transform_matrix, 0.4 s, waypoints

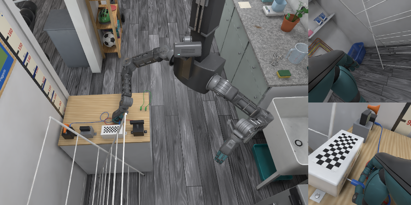R 596 -238 27, 12 29 -95, 71 -69 -13, 1, tips 19 34 106, 19 55 108, 7 45 63, -10 44 55. L 384 492 285, 0 0 -100, -100 0 0, 96, tips 15 12 123, 21 -106 124, 4 -106 125, -13 -107 122. Base. Camera 975 535 1524, -39 -39 -83, -68 73 -2
right matrix: 0.694 0.711 0.117 0.596 0.660 -0.692 0.291 -0.238 0.288 -0.125 -0.949 0.027; gripper: 0.001; thumb: 0.019 0.034 0.106; index: 0.019 0.055 0.108; middle: 0.007 0.045 0.063; ring: -0.010 0.044 0.055
left matrix: -0.001 -1.000 0.000 0.384 -1.000 0.001 -0.001 0.492 0.001 0.000 -1.000 0.285; gripper: 0.096; thumb: 0.015 0.012 0.123; index: 0.021 -0.106 0.124; middle: 0.004 -0.106 0.125; ring: -0.013 -0.107 0.122
base: 0.000 0.000 0.000

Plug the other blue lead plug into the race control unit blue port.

right matrix: 0.689 0.716 0.115 0.600 0.663 -0.686 0.298 -0.231 0.293 -0.129 -0.947 0.027; gripper: 0.000; thumb: 0.020 0.042 0.103; index: 0.020 0.049 0.104
left matrix: -0.001 -1.000 0.000 0.385 -1.000 0.001 0.000 0.492 0.000 0.000 -1.000 0.285
